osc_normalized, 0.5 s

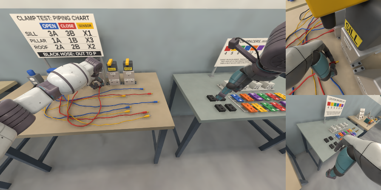R 540 -392 258, 14 17 -98, 50 -86 -7, 60, tips 22 3 153, 21 113 154, 9 54 92. L 950 310 31, 28 -32 -91, 1 -94 33, 0, tips 24 -42 134, 27 -70 136, 9 -56 80. Base. Head -4 40. Camera 227 -6 532, 76 -5 -64, -7 -100 0

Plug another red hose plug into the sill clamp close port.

[0.000, 0.000, 0.000, 0.000, 0.000, 0.000, -0.02, 0.000, 0.000, 0.000, 0.000, 0.000, 0.000, 0.000, 0.000, 0.000, 0.124, 0.002, -0.004, -0.013, 0.015, 0.001, 1.00, 0.000, 0.000, 0.000, 0.000, 0.000, 0.000, 0.000, 0.000, 0.000, 0.000, 0.000, 0.000, 0.000, 0.000]
